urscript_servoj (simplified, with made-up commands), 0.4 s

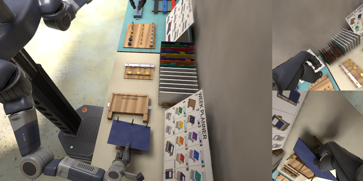R joints 60 52 -69 57 90 -90 76, 496 -265 93, -3 98 -18, 7 -18 -98, 0, tips 17 41 123, 23 56 123, 7 52 124, -10 43 56, -22 42 51. L joints 77 87 -48 95 81 -96 14, 455 400 416, 0 0 -100, -100 0 0, 12, tips 15 -33 124, 23 -61 126, 7 -60 125, -10 -40 66, -21 -39 60. Torso joints 629. Base. Camera 611 -491 956, -12 54 -84, 99 15 -5
right: servoj([1.0543, 0.9078, -1.2124, 1.0034, 1.5730, -1.5733, 1.3291])
right: rq_move(255)
right: set_thumb([0.017, 0.041, 0.123])
right: set_index([0.023, 0.056, 0.123])
right: set_middle([0.007, 0.052, 0.124])
right: set_ring([-0.010, 0.043, 0.056])
right: set_little([-0.022, 0.042, 0.051])
left: servoj([1.3412, 1.5269, -0.8346, 1.6660, 1.4086, -1.6840, 0.2363])
left: rq_move(222)
left: set_thumb([0.015, -0.033, 0.124])
left: set_index([0.023, -0.061, 0.126])
left: set_middle([0.007, -0.060, 0.125])
left: set_ring([-0.010, -0.040, 0.066])
left: set_little([-0.021, -0.039, 0.060])
set_torso([0.629])
set_base([0.000, 0.000, 0.0000])

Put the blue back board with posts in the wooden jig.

right: servoj([0.9819, 0.8523, -1.1731, 1.0724, 1.6378, -1.5799, 1.2749])
right: set_thumb([0.017, 0.065, 0.112])
right: set_index([0.022, 0.051, 0.121])
right: set_middle([0.005, 0.039, 0.117])
right: set_little([-0.021, 0.041, 0.051])
left: set_index([0.024, -0.061, 0.125])
left: set_ring([-0.010, -0.041, 0.066])
left: set_little([-0.021, -0.039, 0.059])
set_base([0.000, 0.000, 0.0002])
